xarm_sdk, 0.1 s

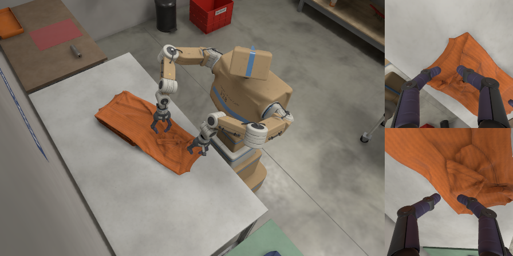R 486 -133 158, 17 11 -98, -93 33 -13, 30, tips 0 -23 146, 0 23 147. L 409 86 147, 16 -16 -97, 86 -47 22, 28, tips 0 23 146, 0 -22 146. Base. Camera 961 724 1558, -36 -45 -82, -80 60 3
right.set_servo_cartesian([485.9, -133.1, 157.7, -172.5, 9.2, -108.5])
right.set_gripper_position(202)
right.move_thumb(0.0, -23.5, 145.7)
right.move_index(0.0, 23.1, 146.6)
left.set_servo_cartesian([409.4, 85.6, 147.2, 167.5, 3.5, 60.5])
left.set_gripper_position(191)
left.move_thumb(0.0, 22.5, 146.4)
left.move_index(0.0, -22.4, 146.5)
base.move(0.0, 0.0, 0.0)

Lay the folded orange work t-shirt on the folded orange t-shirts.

right.set_servo_cartesian([452.7, -132.1, 153.8, -176.0, 9.4, -116.5])
right.set_gripper_position(204)
right.move_index(0.0, 23.0, 146.6)
left.set_servo_cartesian([431.5, 104.6, 142.3, 168.5, 0.2, 54.8])
left.move_thumb(0.0, 22.6, 146.6)
left.move_index(0.0, -22.1, 146.4)
base.move(-0.1, 0.2, 0.0)
